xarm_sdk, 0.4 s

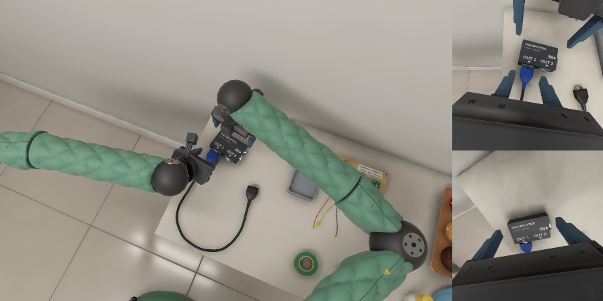R 744 -288 67, 0 0 -100, -53 -85 0, 110. L 667 -213 62, 54 -34 -77, -53 -85 0, 50. Camera 340 -285 963, 36 2 -93, 4 -100 0
right.set_servo_cartesian([743.6, -288.5, 66.6, 180.0, -0.2, -32.0])
right.set_gripper_position(850)
left.set_servo_cartesian([666.7, -213.0, 62.1, 179.8, -39.8, -31.8])
left.set_gripper_position(386)

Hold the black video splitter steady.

right.set_servo_cartesian([743.5, -288.5, 62.8, 180.0, -0.2, -32.0])
left.set_servo_cartesian([667.9, -213.3, 59.0, 179.7, -39.8, -31.7])
